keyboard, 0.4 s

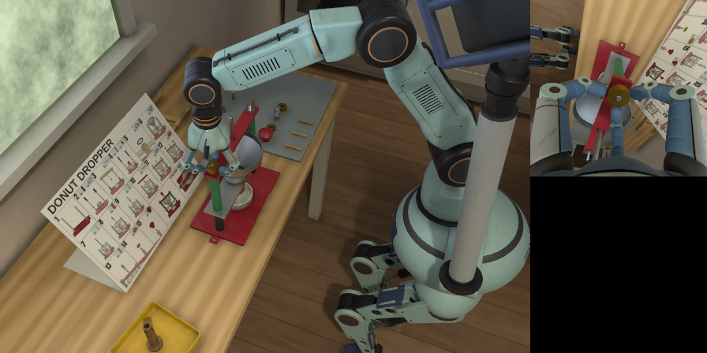R -122 872 755, 0 100 -1, -86 0 51, 35, tips 0 -27 132, 18 15 131, -24 10 132. Base. Camera 1120, 0 77 64, 100 0 0

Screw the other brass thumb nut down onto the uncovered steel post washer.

> r52 w1 q4 z2 thumb 0 -2 0 index 4 1 0 middle -1 2 0
